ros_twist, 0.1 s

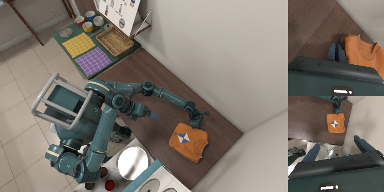R 428 76 421, 55 15 -82, 83 -3 55, 110. L 758 232 38, 61 -36 -71, -20 -93 30, 7. Base. Camera 542 -180 1143, -20 44 -88, 94 33 -5

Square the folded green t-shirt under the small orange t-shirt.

right_twist: {linear: {x: 0.000, y: 0.000, z: 0.000}, angular: {x: 0.00, y: 0.00, z: 0.00}}
right_gripper: {position: 0.110}
left_twist: {linear: {x: 0.002, y: -0.021, z: 0.002}, angular: {x: 0.00, y: 0.00, z: 0.00}}
left_gripper: {position: 0.009}
cmd_vel: {linear: {x: 0.000, y: 0.000}, angular: {z: 0.00}}
